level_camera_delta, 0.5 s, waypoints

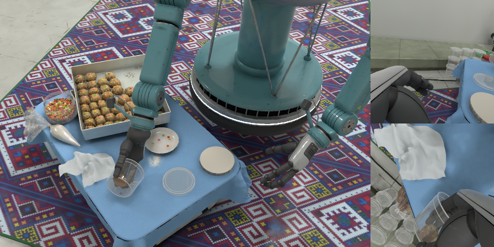R -154 777 561, -31 11 -95, 3 99 11, 30, tips 16 24 124, 21 69 125, 4 70 125. L 238 814 633, -73 66 18, 24 0 97, 95, tips 15 8 124, 21 -102 125, 4 -102 126. Camera 851, 1 72 70, 100 -2 0

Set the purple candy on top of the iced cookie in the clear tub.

R501497503496500502485t500506499i499497499m500496499 L500500500500500500499t500500501i500500500m500501500
